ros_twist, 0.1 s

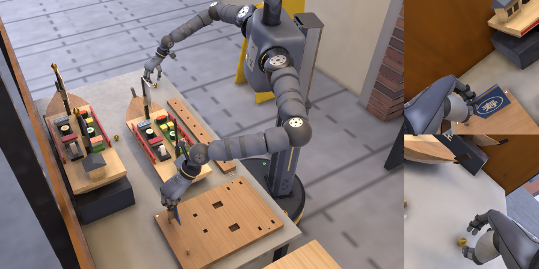R 544 -393 30, 0 0 -100, 94 35 0, 30, tips 15 24 124, 24 69 125, 6 70 125, -10 40 66, -21 39 60. L 523 555 150, 0 0 -100, -94 -35 0, 0, tips 15 -40 124, 23 -54 125, 5 -54 125, -9 -40 59, -21 -39 54. Base. Camera 532 1384 1205, -10 -73 -67, -99 15 -1

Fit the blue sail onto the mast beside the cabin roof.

right_twist: {linear: {x: 0.000, y: 0.000, z: 0.000}, angular: {x: 0.00, y: 0.00, z: 0.00}}
right_gripper: {position: 0.031}
right_thumb: {thumb_x: 0.000, thumb_y: 0.000, thumb_z: 0.000}
right_index: {index_x: 0.000, index_y: 0.000, index_z: 0.000}
right_middle: {middle_x: 0.000, middle_y: 0.000, middle_z: 0.000}
right_ring: {ring_x: 0.000, ring_y: 0.000, ring_z: 0.000}
right_little: {little_x: 0.000, little_y: 0.000, little_z: 0.000}
left_twist: {linear: {x: -0.025, y: -0.069, z: 0.171}, angular: {x: -0.02, y: -0.13, z: 0.01}}
left_gripper: {position: 0.000}
left_thumb: {thumb_x: 0.000, thumb_y: 0.000, thumb_z: 0.000}
left_index: {index_x: 0.000, index_y: 0.000, index_z: 0.000}
left_middle: {middle_x: 0.000, middle_y: 0.000, middle_z: 0.000}
left_ring: {ring_x: 0.000, ring_y: 0.000, ring_z: 0.000}
left_little: {little_x: 0.000, little_y: 0.000, little_z: 0.000}
cmd_vel: {linear: {x: 0.000, y: 0.000}, angular: {z: 0.00}}
